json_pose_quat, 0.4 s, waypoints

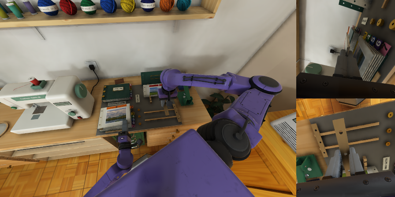R 343 -298 917, -1 -1 -100, 41 91 -1, 20. L 394 -42 841, 92 -40 0, -4 -9 -100, 4. Base. Head -31 54. Camera 113 -39 1425, 50 -31 -81, -52 -85 0
{"right": {"position": [0.343, -0.298, 0.917], "rotation": [0.002, -0.207, -0.978, 0.004], "gripper": 0.020}, "left": {"position": [0.394, -0.042, 0.841], "rotation": [0.358, -0.415, 0.573, -0.610], "gripper": 0.004}, "base": [0.000, 0.000, 0.000], "head": [-0.546, 0.939]}

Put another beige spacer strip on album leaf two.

{"right": {"position": [0.407, -0.142, 0.910], "rotation": [0.001, -0.207, -0.978, 0.001], "gripper": 0.012}, "left": {"rotation": [0.358, -0.414, 0.573, -0.611], "gripper": 0.000}}
